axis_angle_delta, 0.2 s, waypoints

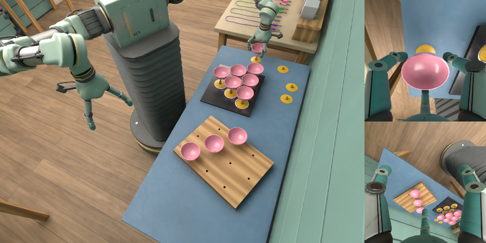R 437 -329 386, 0 0 -100, -57 82 0, 142, tips 0 -82 147, 71 41 147, -71 41 147. L 325 588 75, 0 1 -100, 90 -44 -1, 82, tips 0 49 146, 42 -24 146, -42 -24 146. Base. Camera 967 -319 952, -48 25 -84, 56 83 -8

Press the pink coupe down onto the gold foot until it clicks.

right position: 0.0 0.0 0.0; rotation: 0.95 0.32 0.00 0.1
left position: 0.0 0.1 -4.3; rotation: -0.39 -0.75 -0.53 0.3; gripper: 8.4; thumb: 0.0 0.0 0.0; index: 0.0 0.0 0.0; middle: 0.0 0.0 0.0
base: 0.0 0.0 0.0
